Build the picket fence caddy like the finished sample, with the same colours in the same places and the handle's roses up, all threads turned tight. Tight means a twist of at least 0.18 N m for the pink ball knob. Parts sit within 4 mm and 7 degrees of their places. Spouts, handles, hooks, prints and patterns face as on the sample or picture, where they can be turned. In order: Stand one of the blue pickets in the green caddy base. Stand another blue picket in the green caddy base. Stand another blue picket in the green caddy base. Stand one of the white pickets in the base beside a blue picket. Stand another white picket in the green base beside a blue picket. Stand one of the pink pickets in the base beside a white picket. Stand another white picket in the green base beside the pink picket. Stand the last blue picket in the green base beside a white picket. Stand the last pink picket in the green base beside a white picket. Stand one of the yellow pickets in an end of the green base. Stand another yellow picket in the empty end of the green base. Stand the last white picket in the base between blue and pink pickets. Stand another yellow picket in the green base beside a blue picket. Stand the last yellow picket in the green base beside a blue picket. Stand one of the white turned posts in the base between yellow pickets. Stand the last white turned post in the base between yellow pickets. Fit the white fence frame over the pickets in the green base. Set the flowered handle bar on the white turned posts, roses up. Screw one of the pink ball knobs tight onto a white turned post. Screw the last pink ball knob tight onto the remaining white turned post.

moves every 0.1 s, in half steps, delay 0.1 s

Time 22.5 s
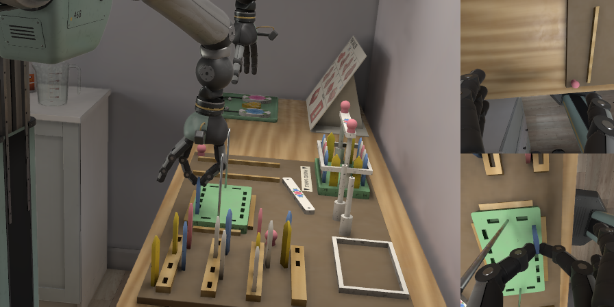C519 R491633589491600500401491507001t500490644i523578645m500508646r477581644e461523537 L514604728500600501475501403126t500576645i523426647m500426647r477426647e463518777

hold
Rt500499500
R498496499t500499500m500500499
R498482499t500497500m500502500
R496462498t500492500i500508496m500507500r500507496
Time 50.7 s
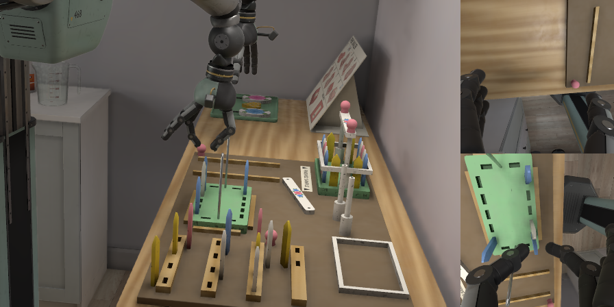C519 R493618612487599502401486507022t500480644i523591638m500519646r477593637e470518553 L514604728500600501475501403126t500576645i523426647m500426647r477426647e463517777

R509442418i500509493r500507495e458442461
R510468403500500500500i500506495e458470452
R512486392r500501499
R512496395498502499500
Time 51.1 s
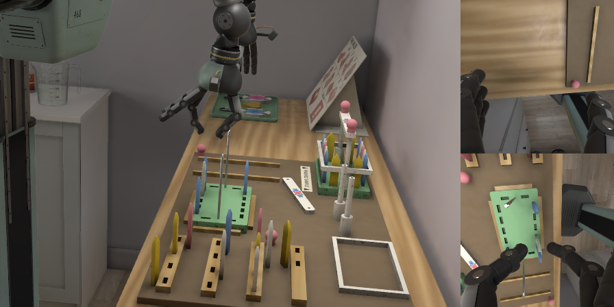C519 R496607594487599502401487507025t500478645i523601630m500520646r477602630e460506543 L514604728500600501475501403126t500576645i523426647m500426647r477426647e463517776

R511500397i500502498r500502498
R511498394499500497500
R510498396499500497500
R511500394e472498473
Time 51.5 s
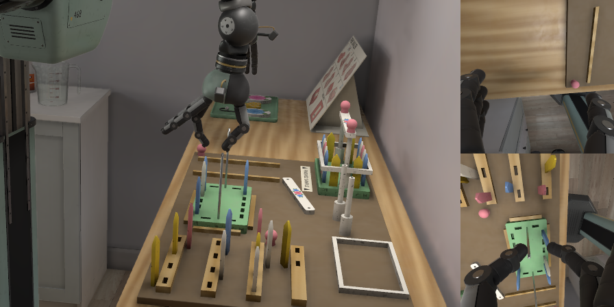C519 R499607571488599502401488508025t500478645i523601631m500520646r477600631e452506533 L514604728500600501475501403126t500576645i523426647m500426647r477426647e463518777

R511504394e475504475
R510510398e480518473
R508534406498502499500e491530479
R509556414e499534486
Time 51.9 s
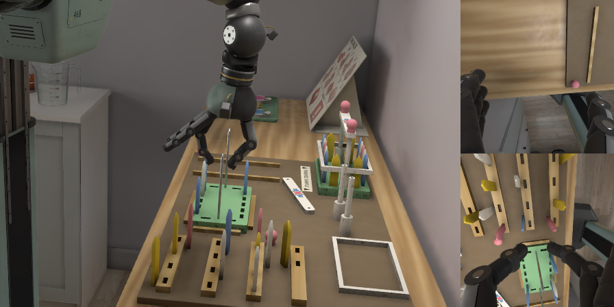C519 R502609549488599502401488508025t500478645i523601631m500520646r477601631e446508526 L514604728500600501475501403126t500576645i523426647m500426647r477426647e463518777

R509568418499500497500e506542489
R508568427e507550488
R503558440e508550490
R502540460e506542494
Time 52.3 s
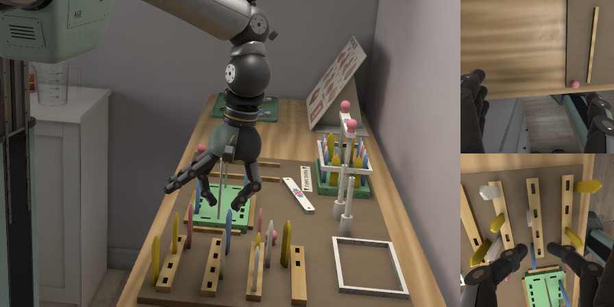C519 R504624532489599502401489509025t500478645i523601631m500520646r477601631e446516523 L514604727500600501475501403126t500576645i523426647m500426647r477426647e463518777

R501518482e504526497
hold
R497498501
hold
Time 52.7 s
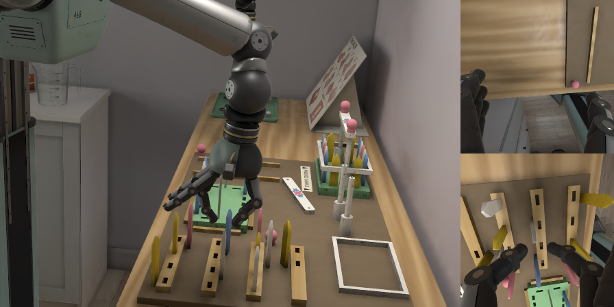C519 R505627529489599501401489509025t500478645i523601631m500520646r477601631e446522521 L514604727500600501475501403126t500576645i523426647m500426647r477426647e463518777

hold
hold
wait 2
R496498503
hold
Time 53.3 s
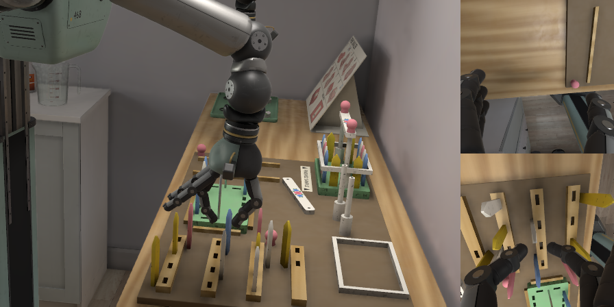C519 R505627529489599501401489509025t500478645i523601631m500520646r477601631e446522521 L514604727500600501475501403126t500576645i523426647m500426647r477426647e463518777

hold
R498500499
R498506499t500503500i500502498m500497500r500502498
R496516498500498500500t500505500m500496500
R497522496m500496500
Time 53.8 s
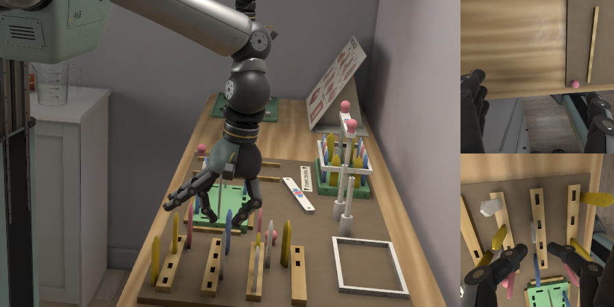C519 R505628529489599501401489509024t500478645i523601631m500520646r477601631e446522521 L514604727500600501475501403126t500576645i523426647m500426647r477426647e463518777

R497526496500498500500t500505500m500496500
R496524498t500505500m500496500
R497514501t500505500m500496500
R497506501t500505500m500496500e503516499
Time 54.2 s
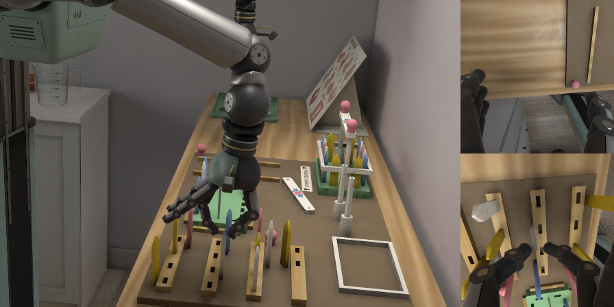C519 R505634528489599501401489507014t500484645i523600631m500515646r477600632e447525522 L514604727500600501475501403126t500576645i523426647m500426647r477426647e463518777

R497502501t500505500m500496500e501516498
Rt500505500m500496500e501514498
Rt500505500m500496500
Rt500501500m500499500
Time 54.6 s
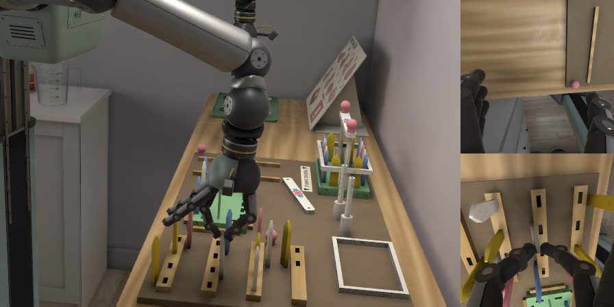C519 R505634529489599501401489507005t500489645i523600631m500511647r477600632e447528521 L514604727500600501475501403126t500576645i523426647m500426647r477426647e463517777

Rt500505498i500501499m500490496r500501499
Rt500510495i500498502m500482491r500498501
Rt500513493i500495504m500478488r500495504
R498492499t500513493i500493505m500480489r500494505
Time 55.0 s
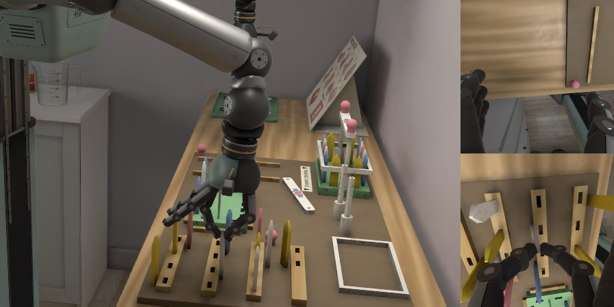C519 R505634529489599501401489507002t500490645i523599632m500509646r477598633e447528521 L514604728500600501475501403126t500576645i523426647m500426647r477426647e463517777

R497478501t500514493i500493505m500479489r500495503
R497450501i500493505r500497502
R496418503i500493504r500498502e490452501
R500402516i500493504r500494503e493442508
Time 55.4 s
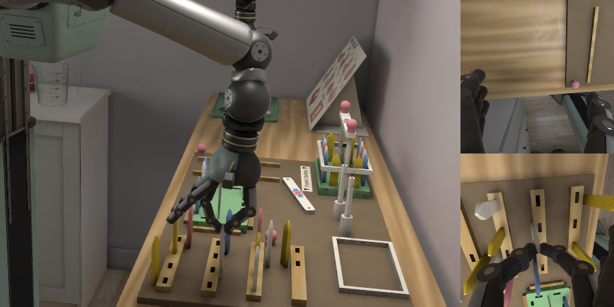C519 R505629529489599501401489507000t500491644i523591638m500509646r477590639e446526520 L514604727500600501475501403126t500576645i523426647m500426647r477426647e463517777

R505402541i500495503r500496502e502444517
R508424568i500494503r500499500e515454527
R511454588e526468532
R513476601e536470543
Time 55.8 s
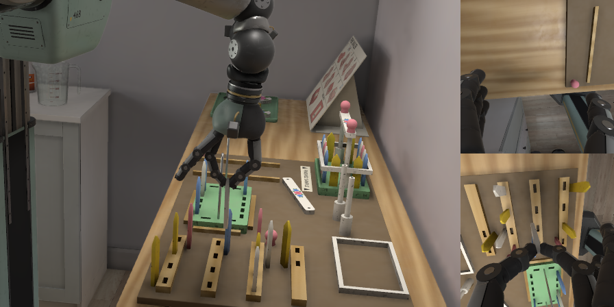C519 R506610537490599501401490507000t500491644i523584642m500509646r477583644e445514523 L514604727500600501475501403126t500576645i523426647m500426647r477426647e463518777

R515490604i500496502e542478548
R515498606e545492547
R513500605e543500546
R513500605
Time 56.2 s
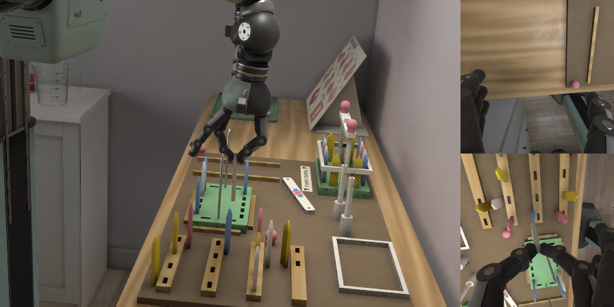C519 R509607559489599500401489507000t500491644i523579645m500509646r477583644e453509532 L514604728500600501475501403126t500576645i523426647m500426647r477426647e463517777

R513500605
R513500605
R515502606e542498569
R512518603e541498575
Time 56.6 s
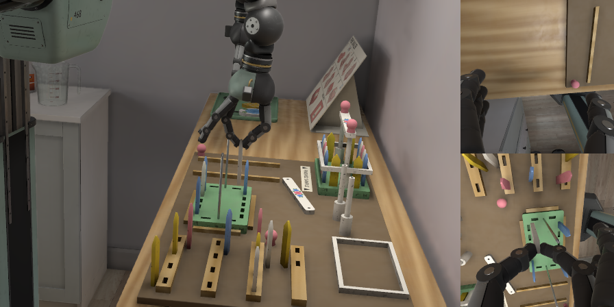C519 R512607582489599500401489507000t500491644i523578645m500509646r477583644e462510543 L514604728500600501475501403126t500576645i523426647m500426647r477426647e463518777

R511542593e541518571
R508564580e541542562
R510574574e539558558
R507568561e532562550
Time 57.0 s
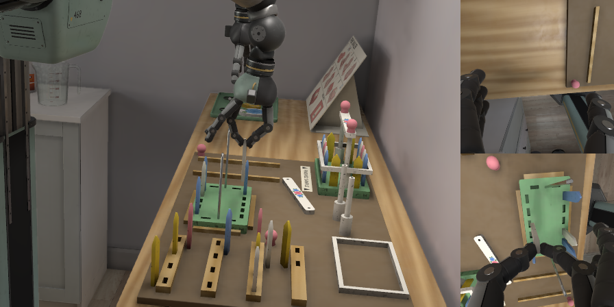C519 R515616603488599500401488507000t500491644i523578645m500509646r477583644e471513558 L514604728500600501475501403126t500576645i523426647m500426647r477426647e463517777

R502552538e520546534
R499530518
hold
hold
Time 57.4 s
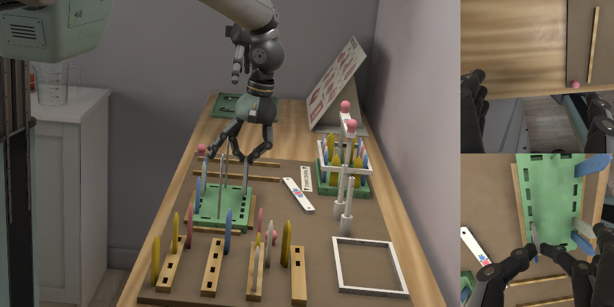C519 R517628612488599501401488507000t500491644i523578645m500509646r477583644e475522566 L515604728500600501475501403126t500576645i523426647m500426647r477426647e463517777

hold
hold
hold
hold
R499502497
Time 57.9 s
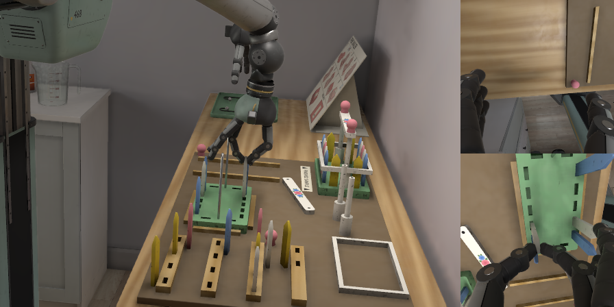C519 R517628612489599501401489507000t500491644i523578645m500509646r477583644e475523566 L514604728500600501475501403126t500576645i523426647m500426647r477426647e463517777

R499504497
R499506497
R499508497
R496508498
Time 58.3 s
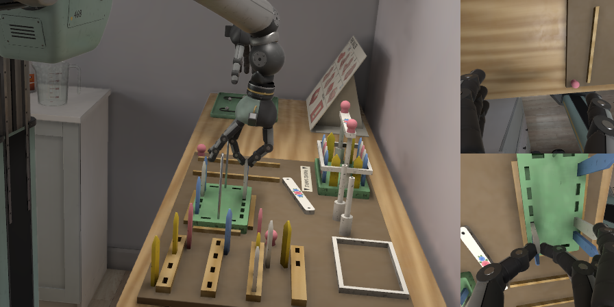C519 R517629612489599501401489507000t500491644i523578645m500509646r477583644e476523566 L514604728500600501475501403126t500576645i523426647m500426647r477426647e463517777

R496508498
R498506499
R498504499
R499504497499500502500
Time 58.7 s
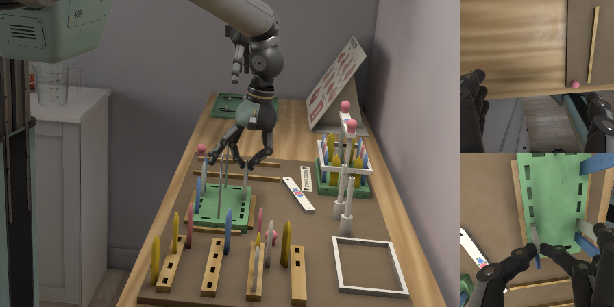C519 R517631612489599501401489507000t500491644i523578645m500509646r477583644e476525567 L514604728500600501475501403126t500576645i523426647m500426647r477426647e463517777

R499506497
R498506499
R497504501
R498504499
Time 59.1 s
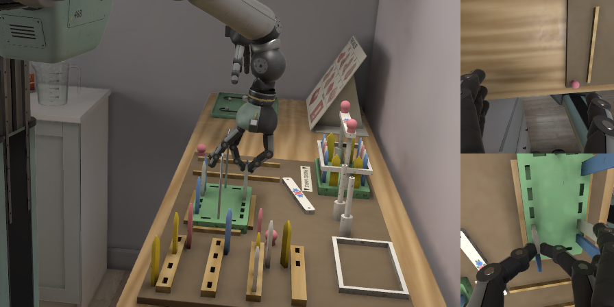C519 R517632612488599500401488507000t500491644i523578645m500509646r477583644e476526568 L514604728500600501475501403126t500576645i523426647m500426647r477426647e463517777

R496504498
R496504498
hold
hold
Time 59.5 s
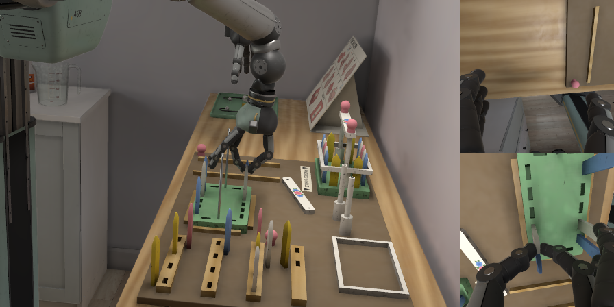C519 R517633612488599500401488507000t500491644i523578645m500509646r477583644e476526568 L514604728500600501475501403126t500576645i523426647m500426647r477426647e463517777

R496502498t500510495m500484493r500504497
Rt500504499m500494498r500502499
R496500498t500499500m500501500r500501500
hold
Rt500499500
R496498500t500499500m500500499
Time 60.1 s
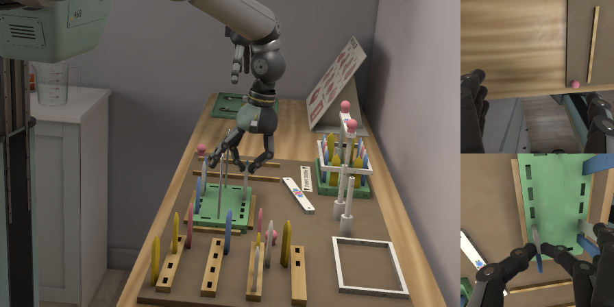C519 R517633612488599500401488507004t500490645i523578645m500511646r477583644e476526568 L514604728500600501475501403126t500576645i523426647m500426647r477426647e463517776

R496484500t500496500i500504498m500502500r500503498
R496464498t500491500i500511494m500507500r500508495
R497432494t500488500i500514492m500510500r500513491
R493410484t500491500i500516490m500507500r500513491
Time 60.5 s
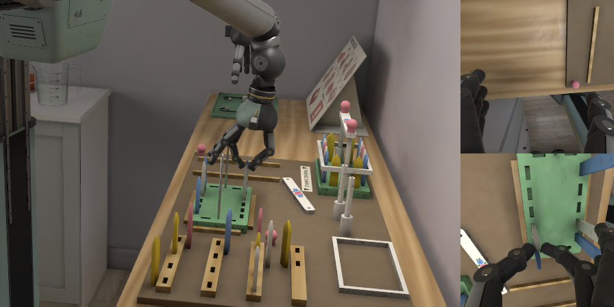C519 R517630612488599500401488507010t500486645i523582644m500514646r477586642e476524567 L515604728500600501475501403126t500576645i523426647m500426647r477426647e463517777

R484416455t500495500i500513491r500509493
R474438424500502500500i500510492r500507494
R476468402i500506495
R481488394r500503497e463484434
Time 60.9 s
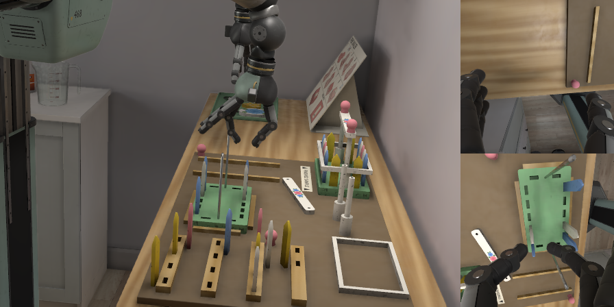C519 R515613603488599500401488508025t500478645i523598633m500520646r477599632e470513557 L514604728500600500475500403126t500576645i523426647m500426647r477426647e463517777

R491498392i500502498r500503497e466488445
R502500396500500500500i500501499
R515514399r500504496
R524530403499502497500
